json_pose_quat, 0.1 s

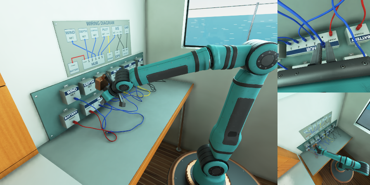R 651 197 133, 71 0 -70, 0 100 0, 12. Camera 107 696 531, 47 -76 -44, -86 -51 -4
{"arm": {"position": [0.651, 0.197, 0.133], "rotation": [0.386, 0.002, 0.923, 0.001], "gripper": 0.012}}

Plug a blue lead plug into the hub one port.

{"arm": {"position": [0.698, 0.186, 0.076], "rotation": [0.386, 0.002, 0.923, 0.000], "gripper": 0.000}}
